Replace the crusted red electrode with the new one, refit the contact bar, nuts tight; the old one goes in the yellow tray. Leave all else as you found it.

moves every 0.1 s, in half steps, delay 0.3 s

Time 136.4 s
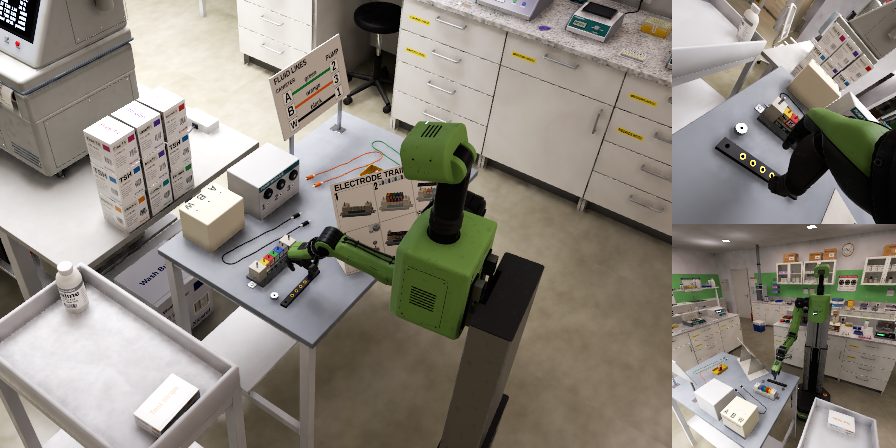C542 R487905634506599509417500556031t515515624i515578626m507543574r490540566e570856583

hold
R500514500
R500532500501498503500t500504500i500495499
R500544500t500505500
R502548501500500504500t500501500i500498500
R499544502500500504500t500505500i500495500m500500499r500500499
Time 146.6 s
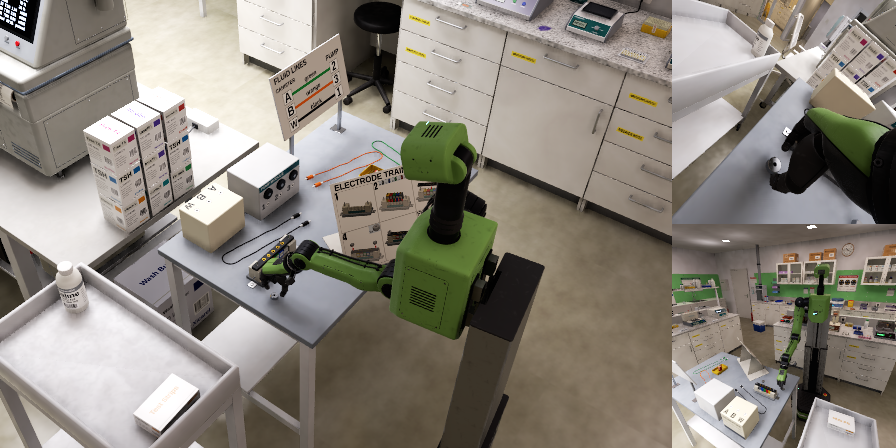C542 R467917624500600500414500552020t515523624i516571625m506544573r490540565e552853580

Rt500497501m500500501
Rt500503501i500496501
Ri500496500
Rt500505500i500495500
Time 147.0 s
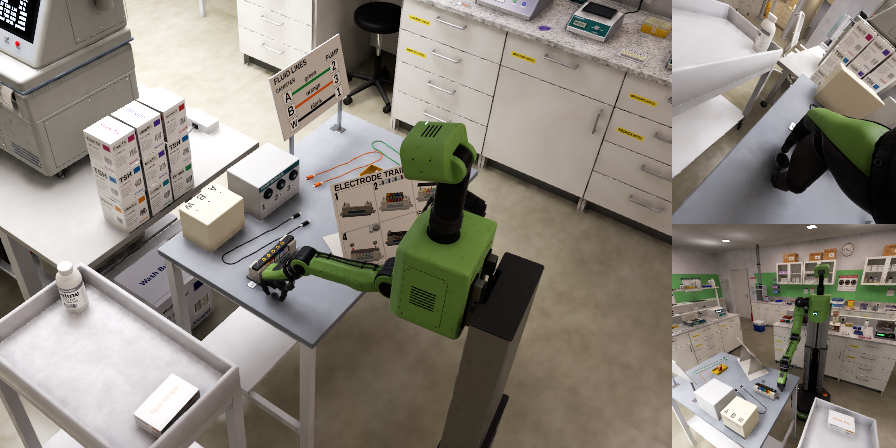C542 R467921624500600500414500552022t515521624i515573625m506544574r490540566e551852580

Rt500505500i500494500
Rt500505500i500495500
Rt500505500i500494500
Rt500505500i501494500
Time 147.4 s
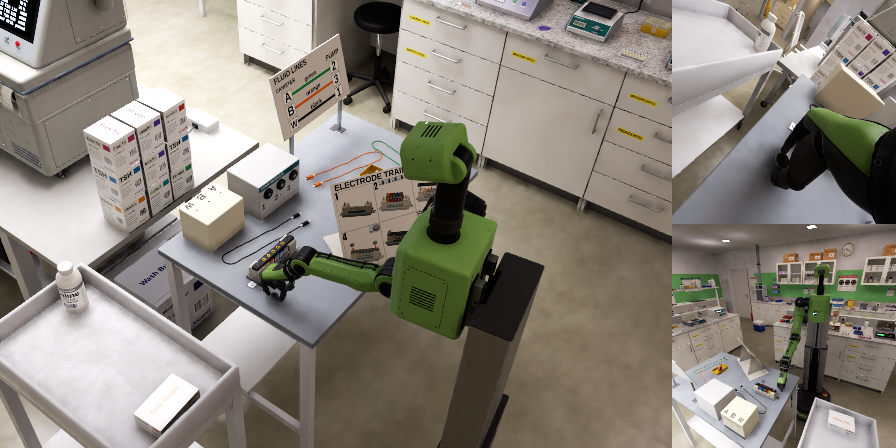C542 R467921624500600500414500552017t515525625i515569625m506544574r490540566e551852580

Rt500502499i500497499
Rt501506498i501493498m500500499r500500499
Rt501511497i501489496m500500497r500500497
Rt501512497i502489497
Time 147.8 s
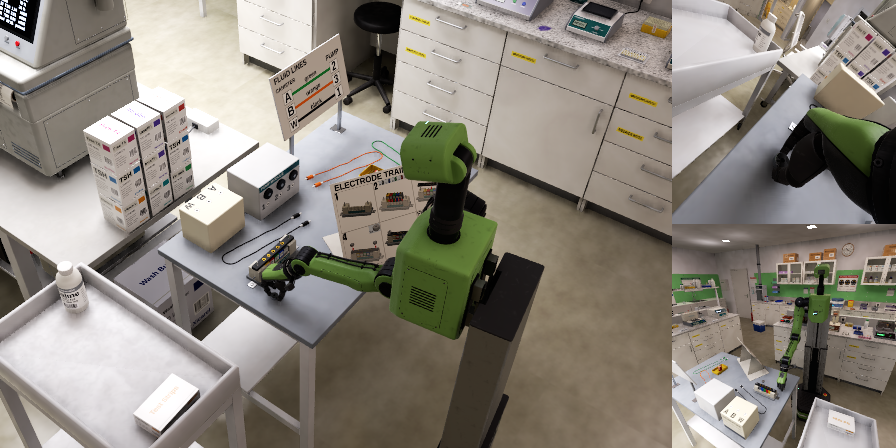C542 R467921624500600500414500552010t515529625i515564626m506544574r490540566e551852580

Rt501512497i502488497m500500497r500500497
Rm500500497r500500497
Rm500500497
Rm500500497r500500497
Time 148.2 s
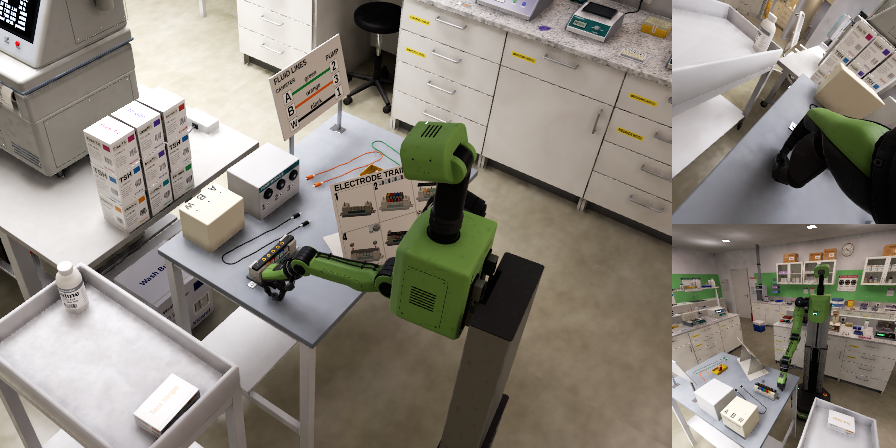C542 R467921624500600500414500552009t515529624i515563625m506544572r490540563e551852580

R500490500
R500470500m500500497r500501497
R497448503
R494430508
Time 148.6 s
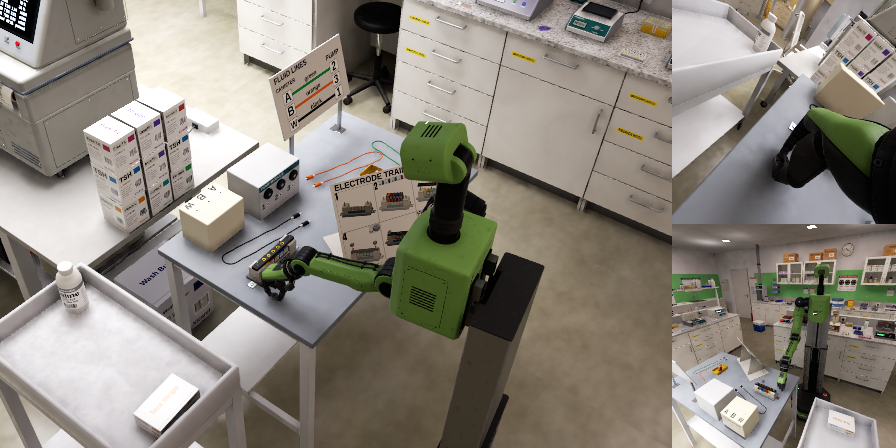C542 R467921624500600500414500552009t515529624i516563626m506544568r490540560e551852580

R488416519501502498500m500500497r500501499
R476408531501504498500
R462412547500508500500
R453428563500510500500m500501499r500501499
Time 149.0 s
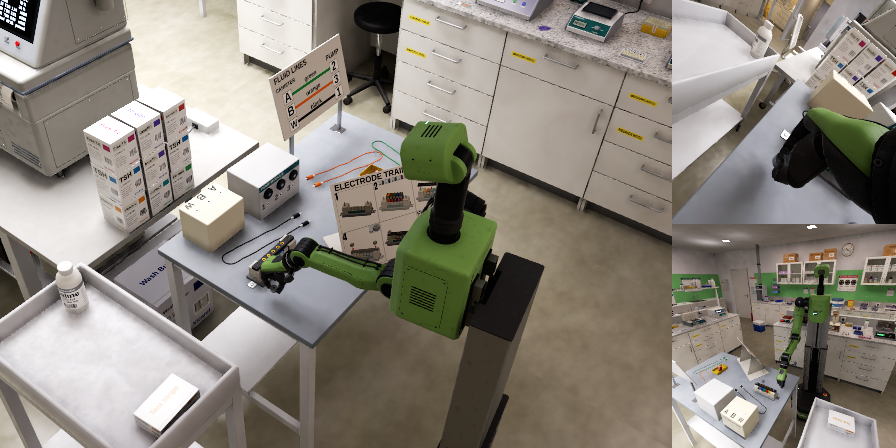C542 R466910625500600501415500552009t515529624i516563626m507544566r490541557e552853580

R452464564500510500500
R462510553498508499500
R477538534
R491540516
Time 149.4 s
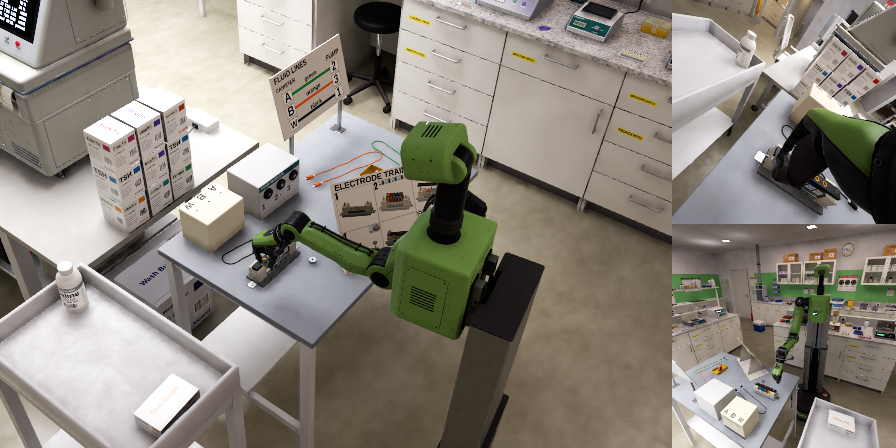C542 R459892635500600501417500556009t515529624i516563626m507544563r490542556e544847588

R498530504
R500514500
hold
hold
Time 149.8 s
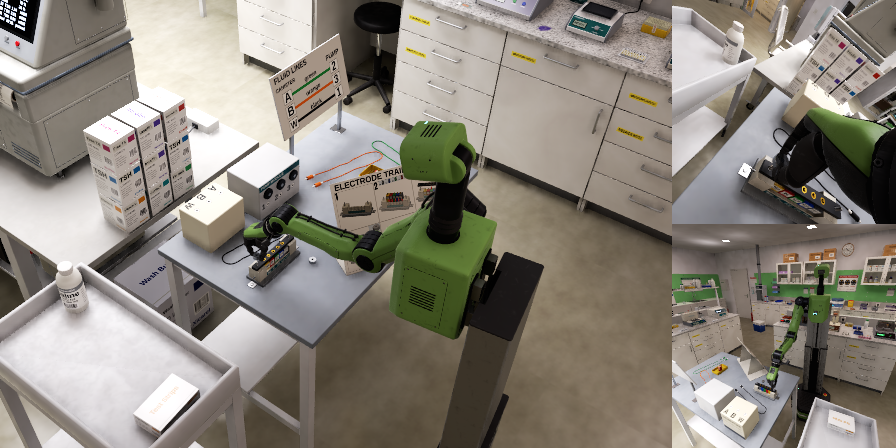C542 R453898643501600500420501559010t515529624i516563626m507545563r490543556e536840594

hold
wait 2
R500504500
R500510500
R500512500
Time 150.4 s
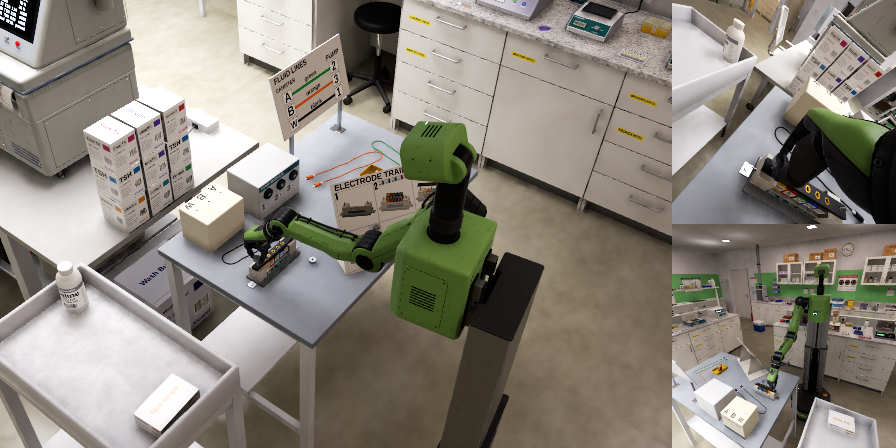C542 R453899643501600500419501559010t515529624i516563626m507545563r490543556e536840594

R500510500
hold
hold
hold
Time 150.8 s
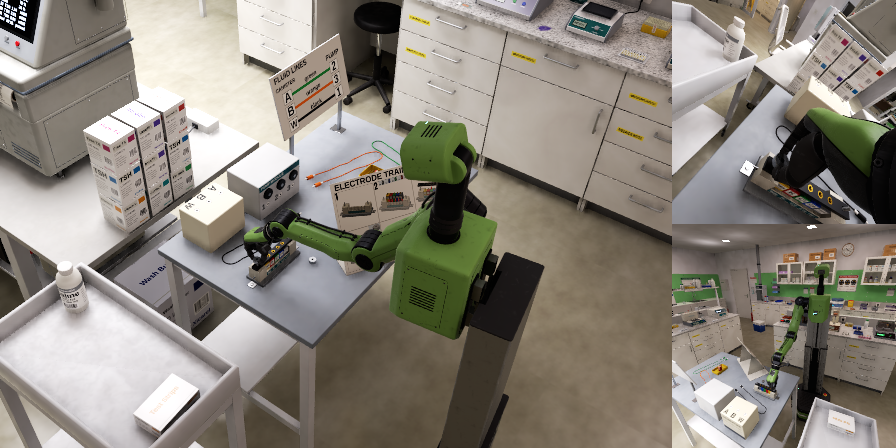C542 R453901643501600500419501559009t515529624i516563626m507545563r490543556e535840594

R500506500
R500512500
hold
R501502498
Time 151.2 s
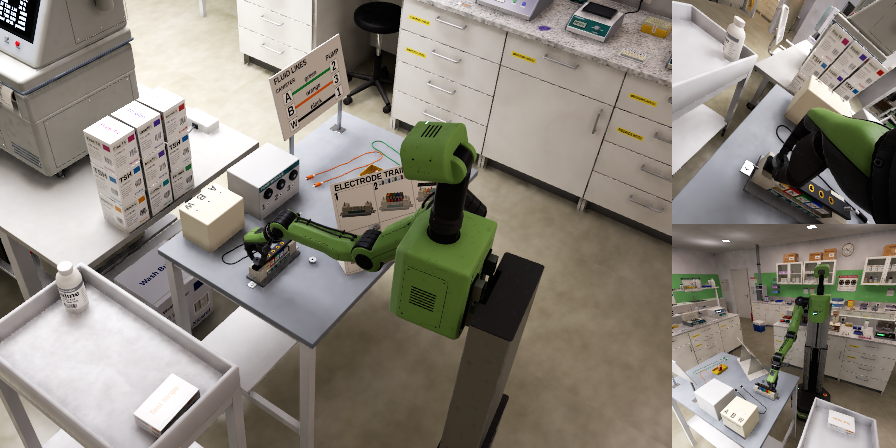C542 R453902643501600500419501559009t515529624i516563626m507545563r490543556e535840594

hold
hold
Rt501506498i501494498
Rt500499500i500499500
Rt500498500i500501500
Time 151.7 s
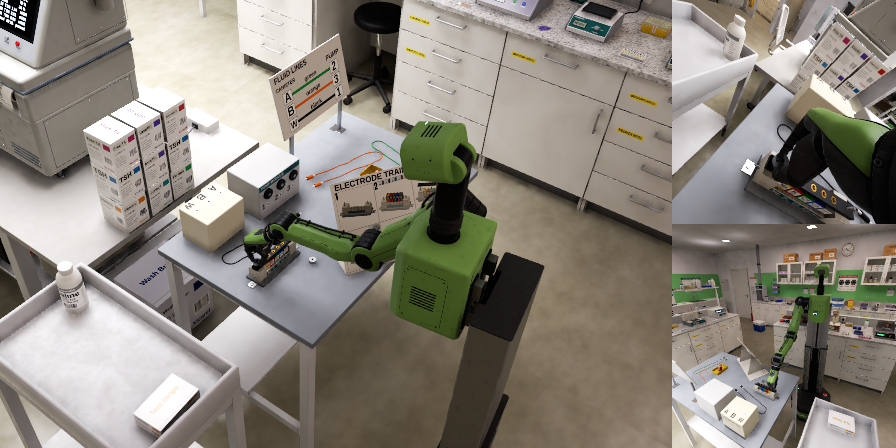C542 R453903643501600500419500559010t515529624i516564626m507545563r490543556e535840594

R503500499t500497500i500502500
R518500493500502500500t500496500i500503500
R535500489500504500500t500493500i500508499m500500502r500499502
R544502493500504500500t500492500i500509499m500499507r500499505
R544504495500504500500i500503498m500498507r500499505
R533502484i500497499m500499507r500499506
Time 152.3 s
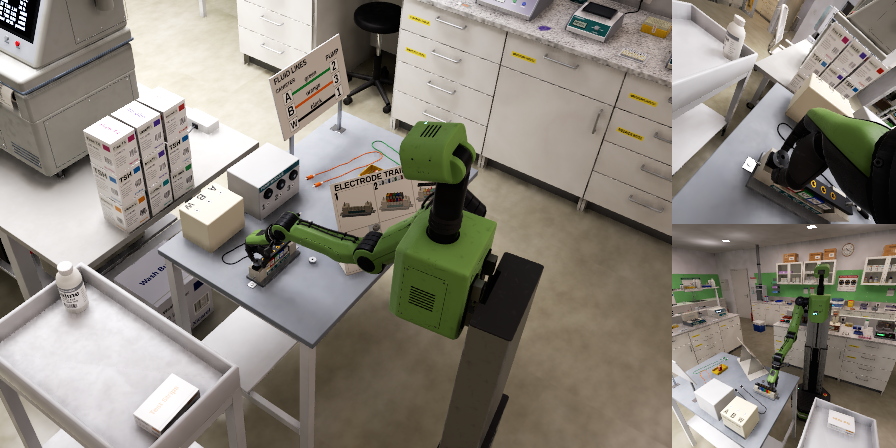C542 R455903642500600500420500560018t515526624i515572627m507545563r490543556e537841593

R518500473500496500500i501493499m500500505r500499505
R498500464500492500500i501493499r500499504
R480500465500490500500i502494500m500500502
R466500477500490500500
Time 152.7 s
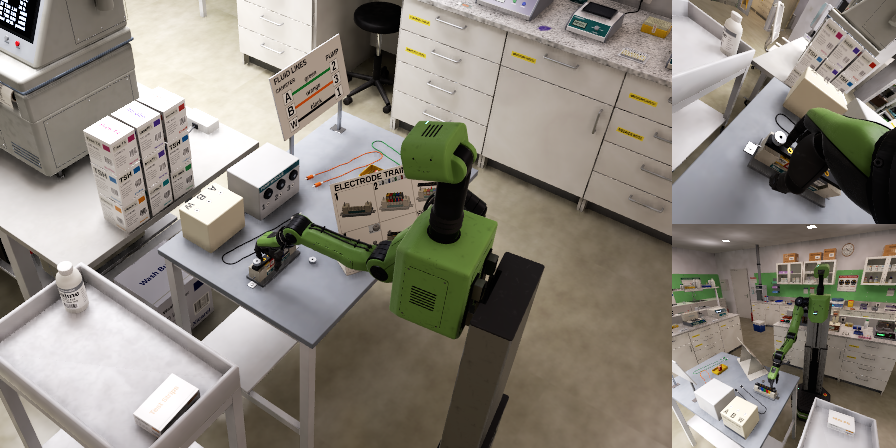C542 R463903640500600500421500562028t515519624i514580625m507543571r490541562e545847591

R461500494r500500501
R469500515
R484500528500504500500i499502501
R503500534500508500500i499503501
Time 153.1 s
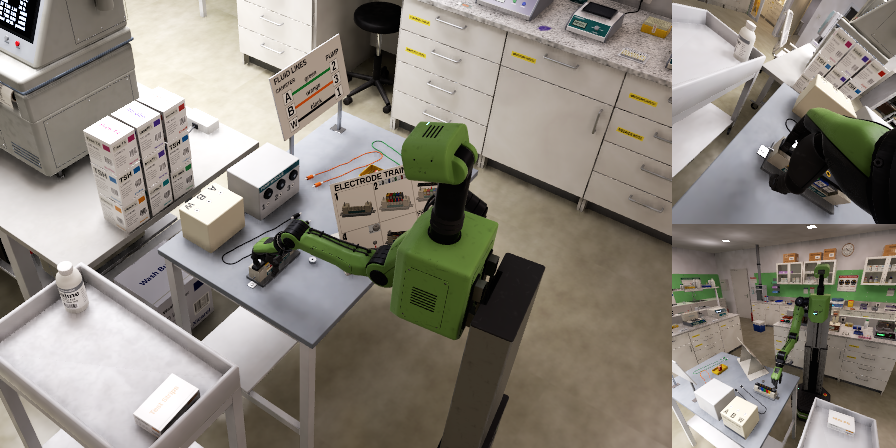C542 R459903635500600500417500556024t515518624i516572624m507543574r490540565e545848587

R522500536500510500500i498505501
R537500529501510498500i498505500
R546504515i497498499
R539504491i498492499
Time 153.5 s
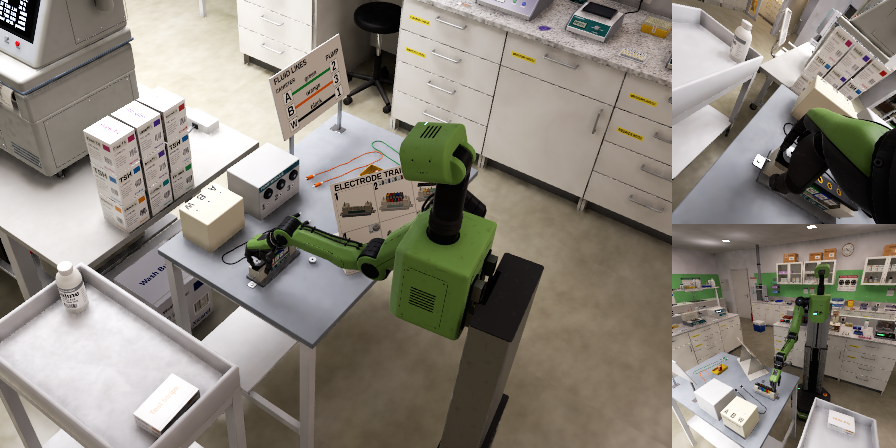C542 R455903638500600500419500559026t515519624i518575626m507543574r490541566e539844590

R523500471500498500500i499490500
R497498462500492500500i500493500
R476500464500490500500
R465502480500490500500
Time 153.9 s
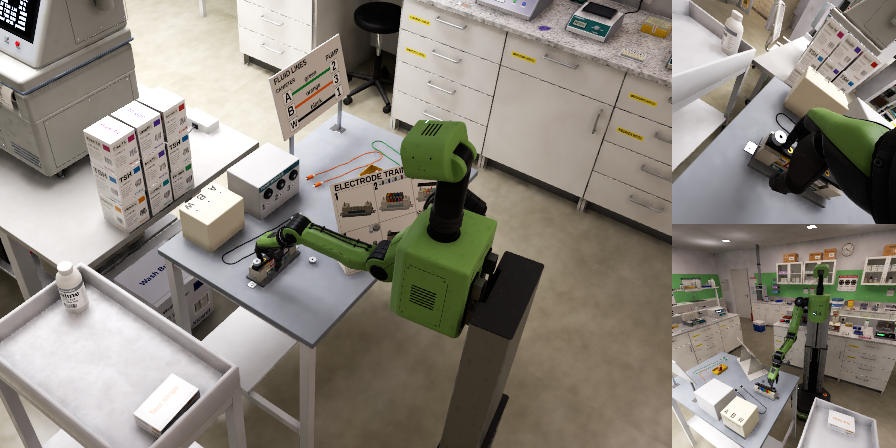C542 R463903639500600500421500561027t515518624i514577625m507543574r490541566e547848589

R464502502i501501500
R476500520500500500500i501503500
R489500530500506500500i500504500
R505498533500508500500i499506501
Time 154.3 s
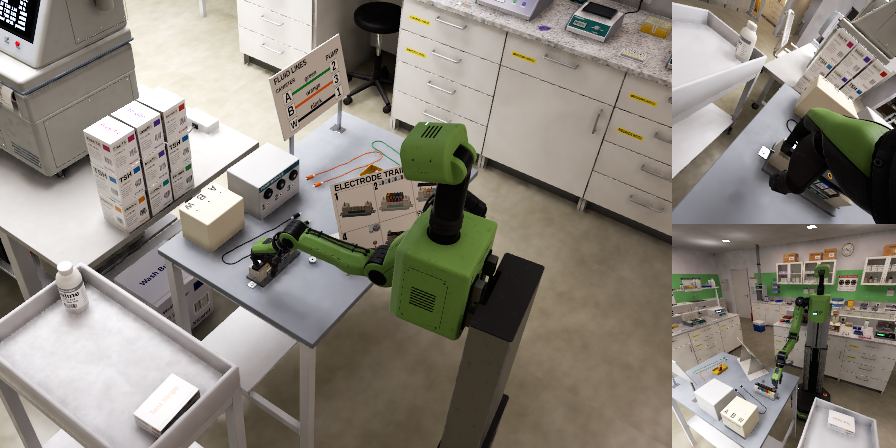C542 R458903635500600500417500556024t515518624i515572625m507543574r490541566e544848587

R524498536500510500500i498507501
R539500530500510500500i498505500
R548504514500508500500i498498499
R538504488500502500500i498493499
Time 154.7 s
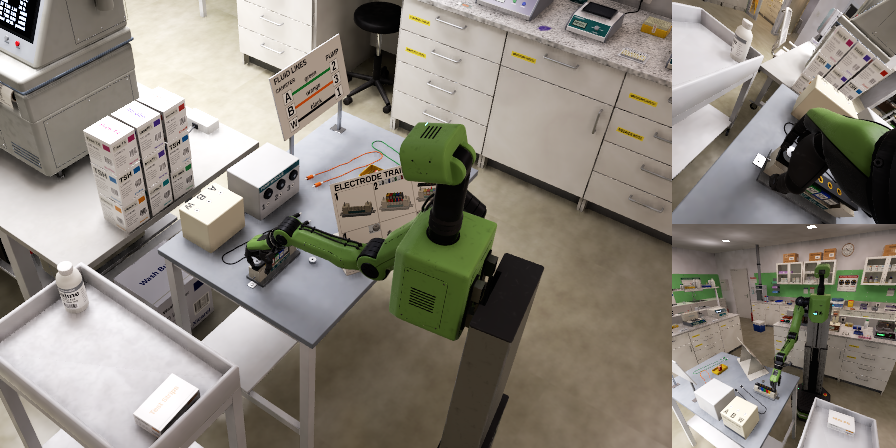C542 R455903638500600500419500558026t515519624i517576626m507543574r490541566e539844590

R519500467500496500500i499491500
R493498462501492498500i500493500
R473500467501488498500
R463502484i501497500
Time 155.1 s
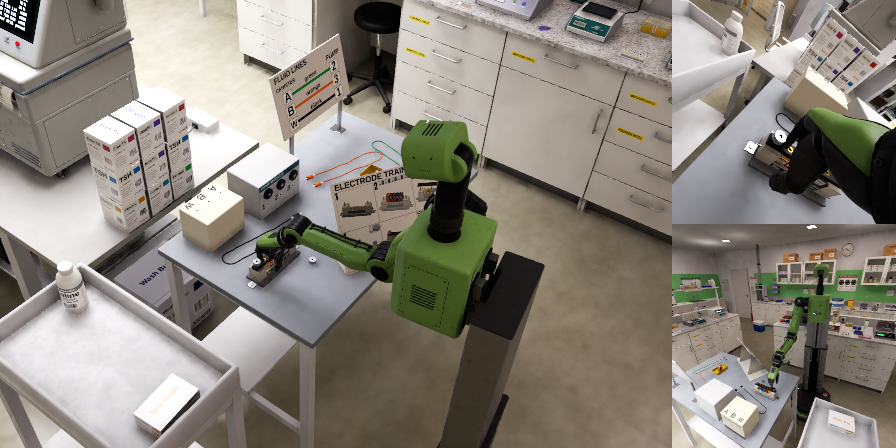C542 R463903640500600500421500561028t515518624i514580625m507543574r490541566e546847590

R463502504500496500500i500501500
R476500520500502500500i500504500
R491500531500506500500i500507501
R509500534500508500500i499508501
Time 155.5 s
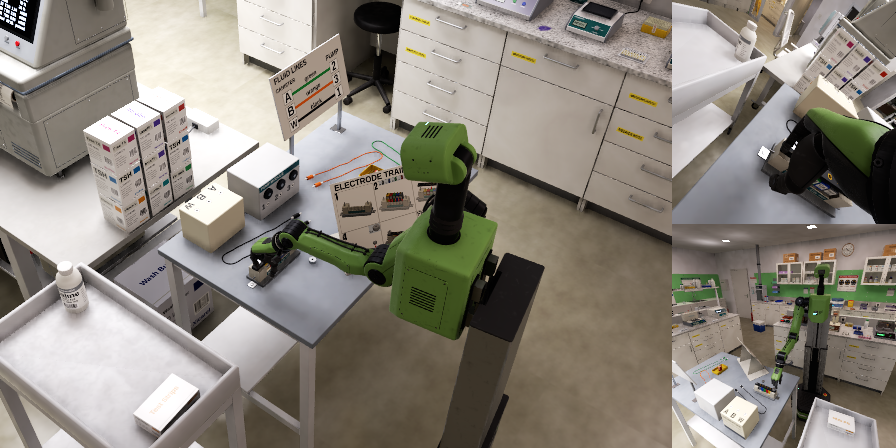C542 R458903635500600500417500556023t515518624i515569625m507543574r490541566e544847588

R527500538500510500500i498510501
R541502531500510500500i498509501
R550504515i496501499
R539504486500500500500i497493499
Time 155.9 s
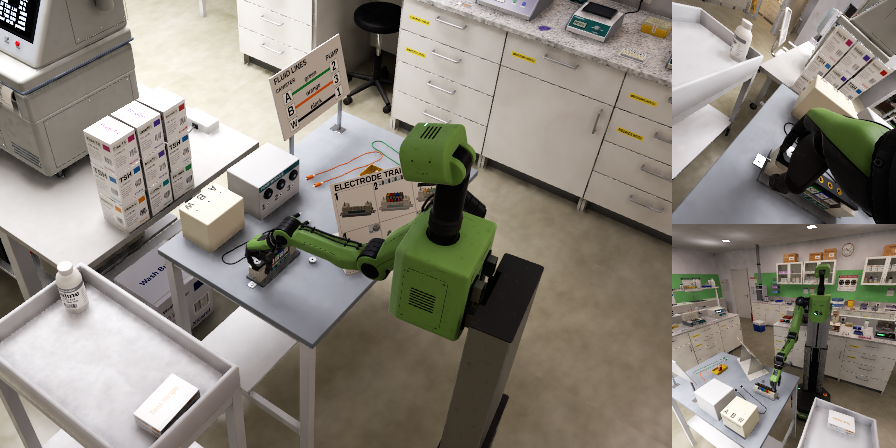C542 R455903638500600500419500559025t515519624i518573626m507543574r490541566e539844590

R516502468500496500500i499491499
R488498462500492500500i500494500
R470500468501488498500i501495500
R462502486
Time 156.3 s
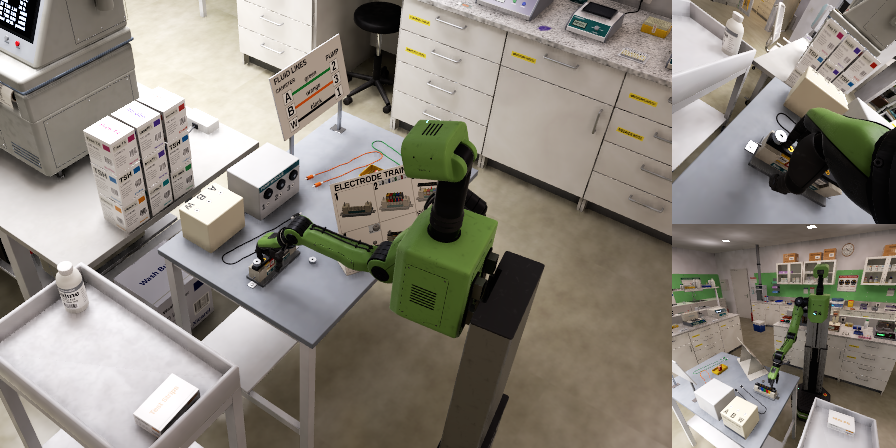C542 R463903639500600500421500561028t515518624i513579625m507543574r490541566e547848589

R464504508
R477502523500502500500
R495500533500506500500i500506501
R513500536500510500500i499507501
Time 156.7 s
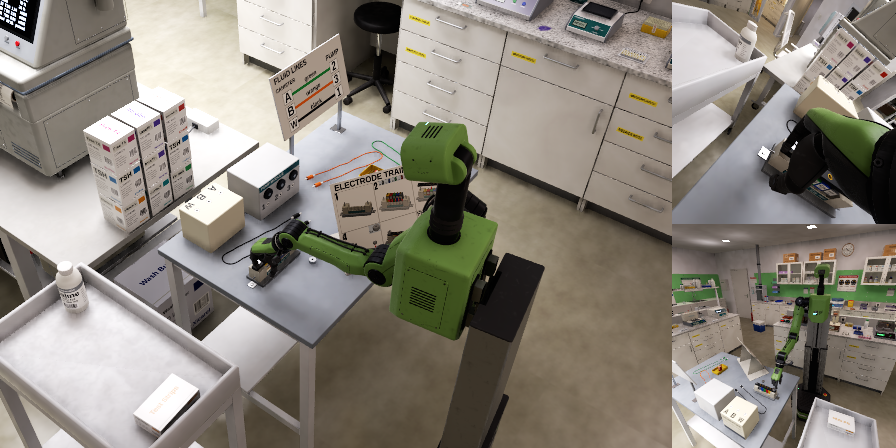C542 R457904635500600500417500556023t515518624i515569624m507543574r490541566e542846588

R530500537500512500500i498508501
R544500530i498508501
R548504510501506498500i497498500
R534502482500500500500i498492500
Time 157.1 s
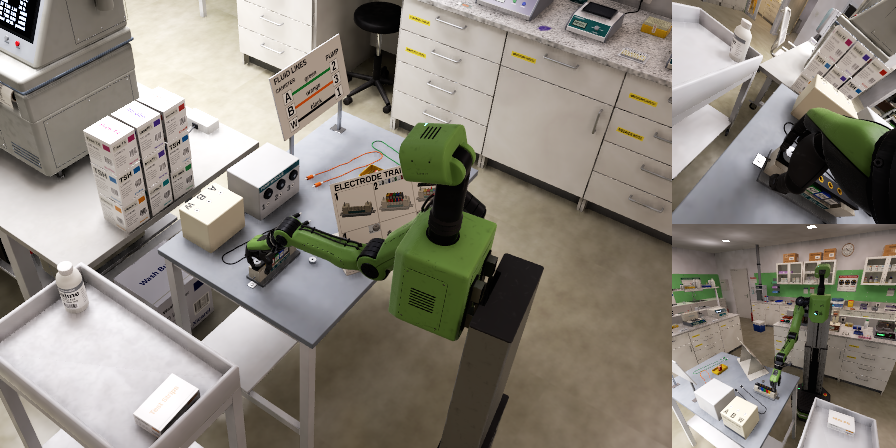C542 R455903638500600500419500559026t515519624i518576626m507543574r490541566e539844590

R511500464500494500500i499490500
R485500463501490498500i500492499
R467502470500490500500i501493499
R463502490
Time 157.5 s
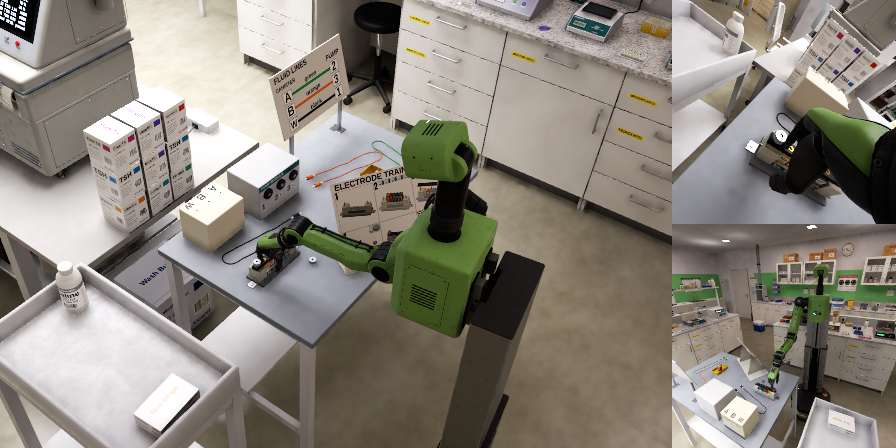C542 R463904639500600500421500561029t515518624i513581626m507543574r490541566e546848590

R468502512498498499500i501502500
R482500527500502500500i501504501
R496500533500506500500i500508501
R515500535500510500500i499509501
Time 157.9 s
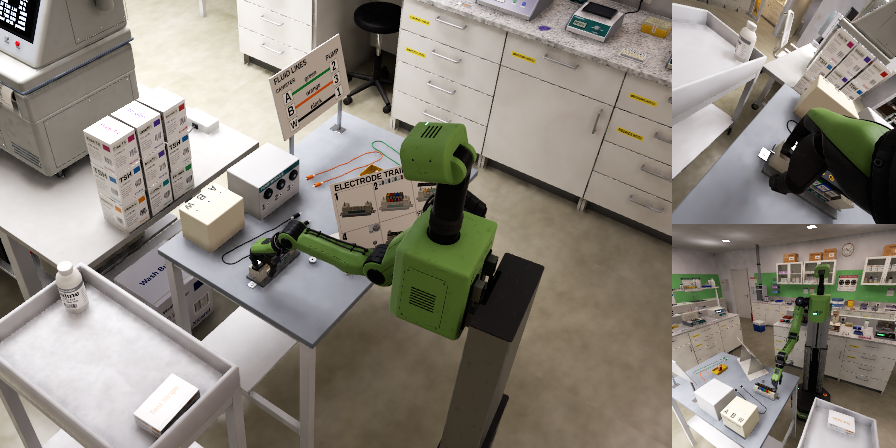C542 R457904635500600500417500556023t515518624i515569624m507543574r490541566e543847588

R532500538500512500500i497511501
R540502543501512498500i495510501
R541504542501510498500i495499500
R525500522500506500500i498495500
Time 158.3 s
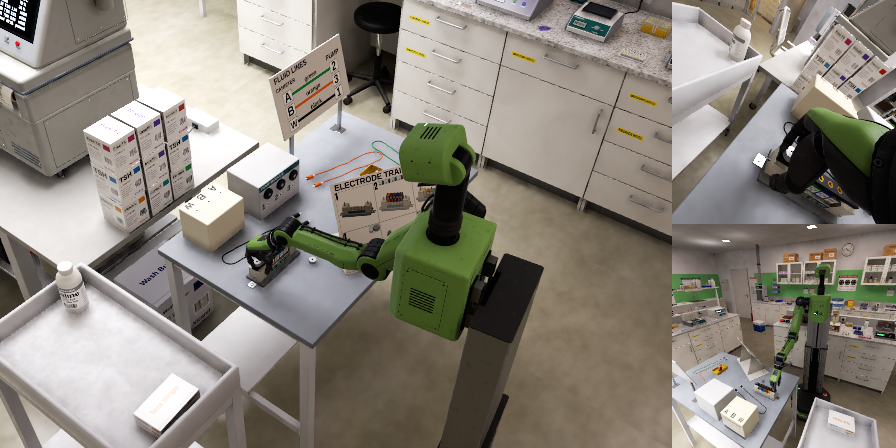C542 R456903639500600500420500560028t515519624i519581626m507543574r490541566e540844591

R506496502i501495499
R494498493
Ri501497500
hold
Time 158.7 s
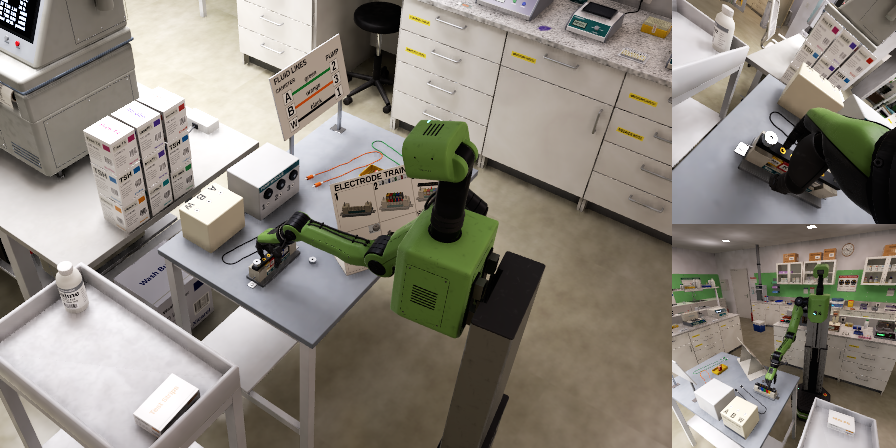C542 R462904645500600500423500564027t515518624i514578626m507543574r490541566e544845593

hold
R504500502
R502500501
hold
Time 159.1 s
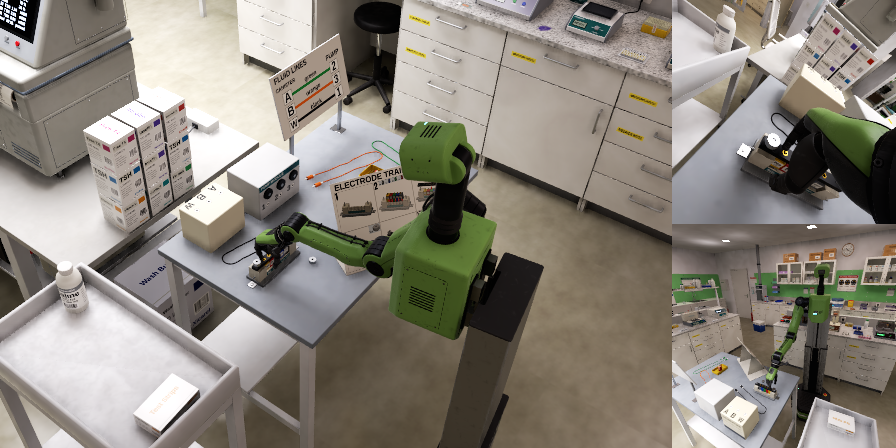C542 R461904645500600500423500564026t515518624i515575626m507543574r490541566e543845593

hold
hold
R504500500
R506500487500498500500
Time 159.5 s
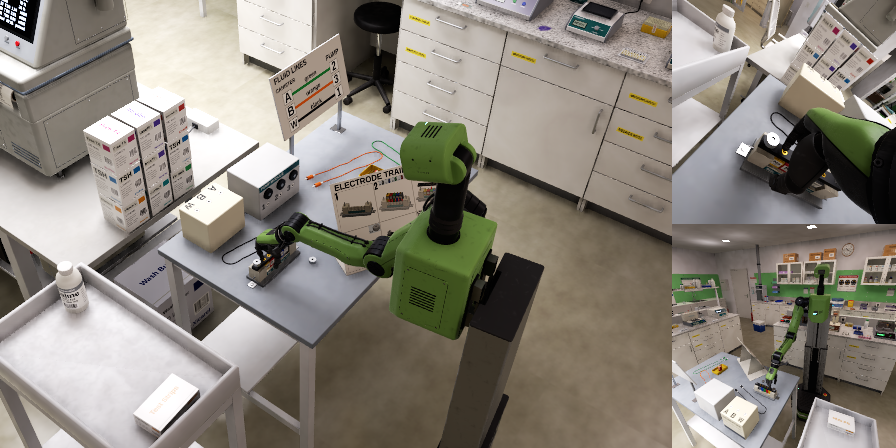C542 R461904645501600500423500564026t515518624i515575626m507543574r490541566e543845593

R506500472500494500500
R504500465500492500500
R502500466500492500500
R490502467500490500500
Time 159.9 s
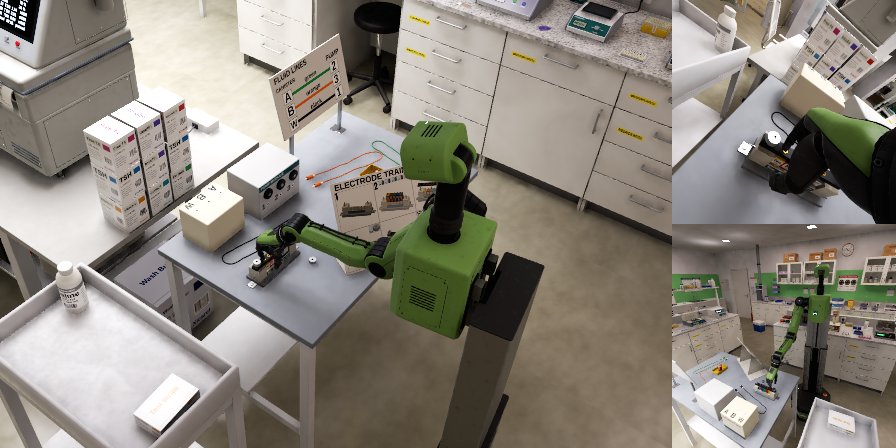C542 R462904643500600500423500563026t515518624i515576626m507543574r490541566e544846592

R476502470500490500500
R463502484500492500500
R461502505i501503500
R473502523500502500500i501506500
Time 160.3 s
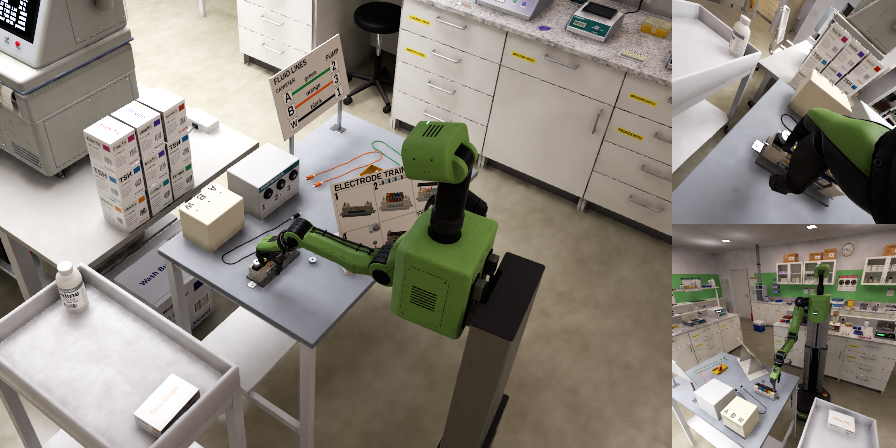C542 R462904637500600501419500558025t515518624i514573625m507543574r490541566e547848588

R490502537500506500500i500508500
R513500540500510500500i499510501
R531500540500512500500i498511501
R545502528i497507501
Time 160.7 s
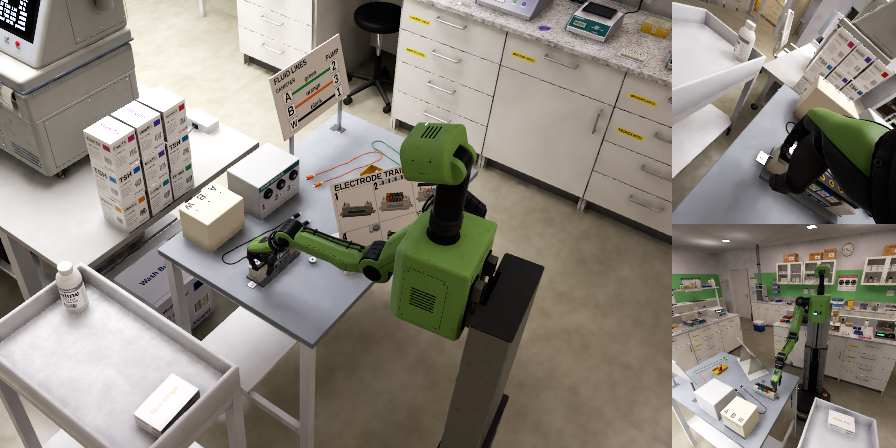C542 R456904637500600500418500557023t515518624i517569624m507543574r490541566e541845589

R544504504i497496500
R530502480501500498500i497492500
R506498466500494500500i498492499
R481498463500490500500i499494499
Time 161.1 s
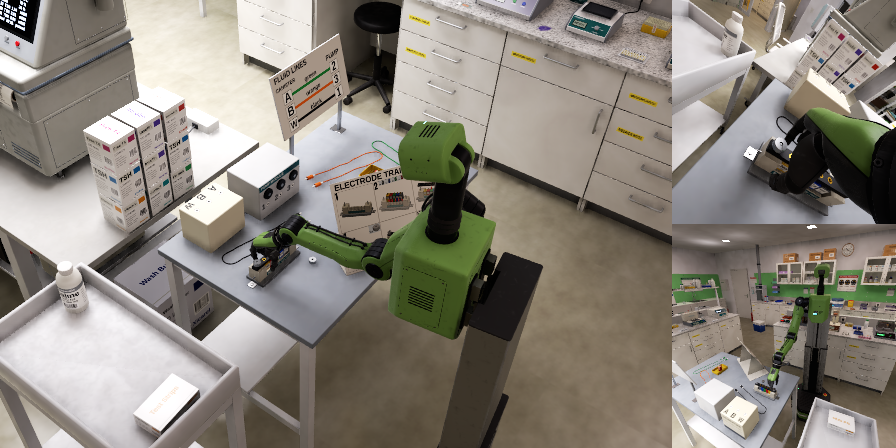C542 R461904642500600500421500562030t515519624i516585626m507543574r490541566e543846591

R468502473500490500500
R465502480498490499500
R469502491499492497500i500502501
R468500514500498500500i501501501
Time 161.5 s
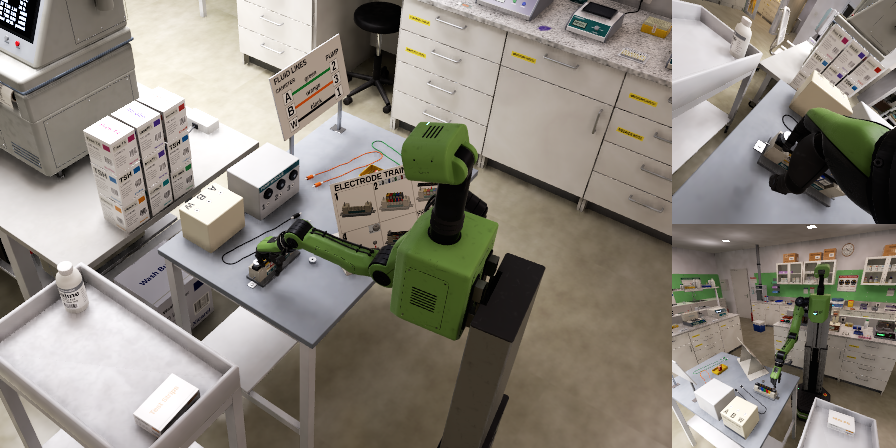C542 R461904635500600501418499558025t515518624i514573625m507543574r490541566e547848588

R469498537500504500500i501501500
R489498550500510500500
R515500552500514500500
R541500535500514500500
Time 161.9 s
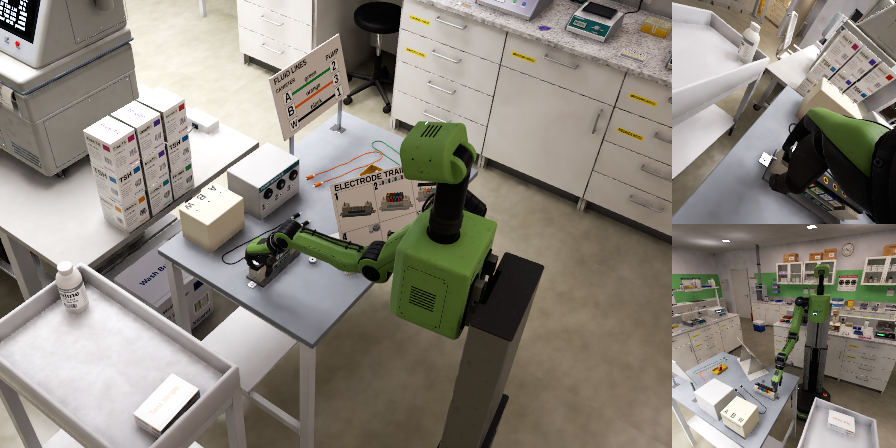C542 R453904637501600500417501555026t515518624i515575625m507543574r490541566e537843590

R553498514502512501500
R538500503
R513498499500502500500
R500500500
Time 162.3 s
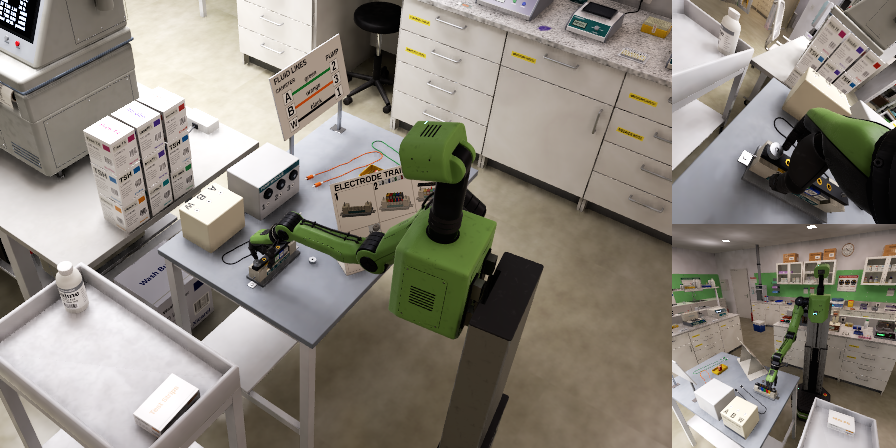C542 R460904645501600500423500563026t515518624i515575625m507543574r490541566e542844593

hold
hold
hold
R501498498
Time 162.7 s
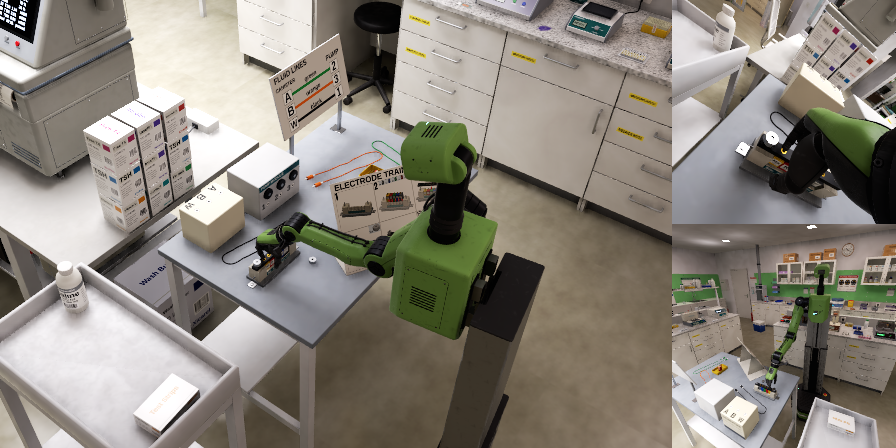C542 R462904645501600500423500564026t515518624i515575625m507543574r490541566e544845593

R499498497
hold
hold
hold
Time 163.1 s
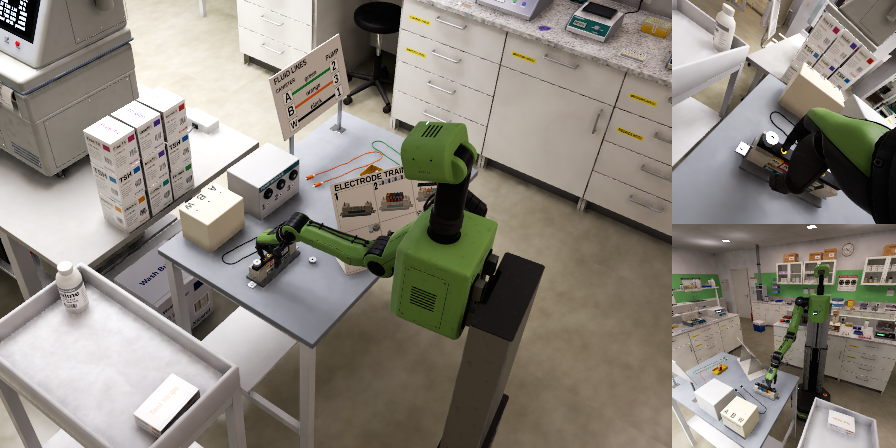C542 R462904645501600500423500564026t515518624i515575625m507543574r490541566e544845593

R482500497507488499500
R466500494515472496500t500503500i500497500
R467500490526458491500t500504500
R477502488534446486500t500503500i500498500
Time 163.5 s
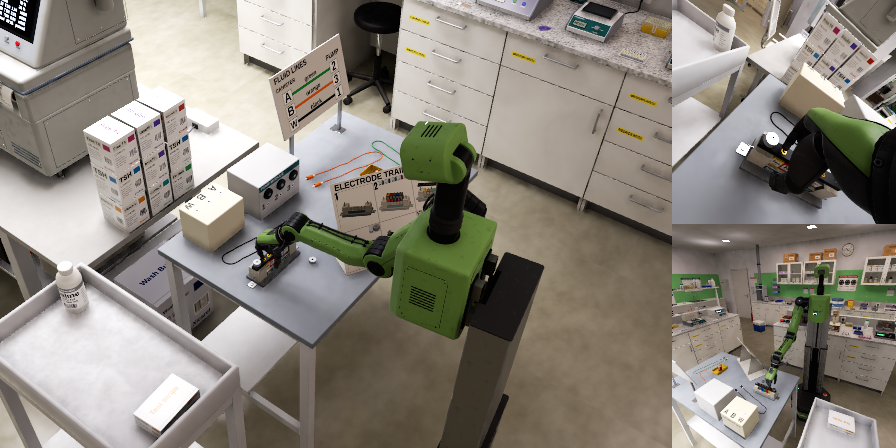C542 R461904645501600502421500561026t515518624i515575625m507543574r490541566e542845593

R484502487540442487500t500504500i501496500
R489500484542444488500t500510498i501490498m500500498r500500497
R495502487540450489500t501516496i502484496m500500497
R496502489533460490500t500497500i500501500m499500501r500500501
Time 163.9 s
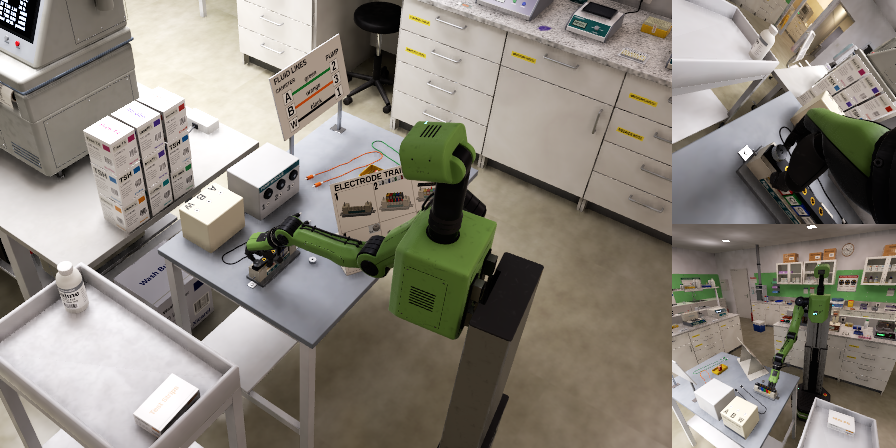C542 R455904643504596527404496527021t515522624i515573625m507543574r490541566e539844591

R497504492518478493500i499504501
R501502494t499495502i499503501r500500502
Rt500506499i500494499m500500499r500500499
R500500500500500500500t501515497i502486497m500500497r500500497
